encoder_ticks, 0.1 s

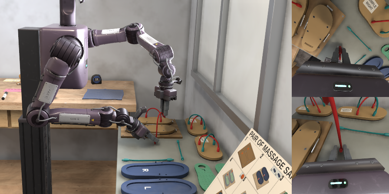R joints -29 -7 -14 115 3 -35 165, 464 -83 28, 78 21 -59, 26 -97 0, 18. L joints 101 -3 -109 70 -75 17 16, 505 -58 154, 0 0 -100, 54 -84 0, 10. Torso joints 752. Base. Camera 278 -1625 657, 8 96 -26, 100 -8 4
1723,1972,1892,3361,2081,1650,3924,18,3195,2010,804,2843,1196,2240,2232,10,752,0,0,2048

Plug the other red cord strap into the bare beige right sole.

1723,1972,1893,3360,2080,1650,3925,0,3195,2010,804,2843,1196,2240,2232,0,752,0,0,2048
